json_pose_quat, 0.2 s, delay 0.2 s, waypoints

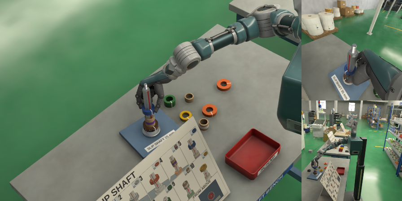R 559 33 145, -6 50 -87, 99 12 -1, 24, tips 15 20 124, 16 73 125, 7 45 62, -10 42 56, -22 42 51. Base. Camera -86 976 1396, 38 -57 -73, -87 -48 -8
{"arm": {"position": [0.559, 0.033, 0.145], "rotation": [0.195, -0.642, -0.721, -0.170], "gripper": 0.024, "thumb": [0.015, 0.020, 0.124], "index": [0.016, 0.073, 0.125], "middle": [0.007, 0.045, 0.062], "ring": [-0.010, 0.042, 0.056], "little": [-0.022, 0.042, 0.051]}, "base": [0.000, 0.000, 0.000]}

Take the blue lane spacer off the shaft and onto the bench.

{"arm": {"position": [0.560, 0.032, 0.245], "rotation": [0.195, -0.642, -0.722, -0.169], "gripper": 0.008, "thumb": [0.017, 0.037, 0.120], "index": [0.017, 0.057, 0.122], "little": [-0.021, 0.041, 0.051]}, "base": [0.000, 0.000, 0.001]}
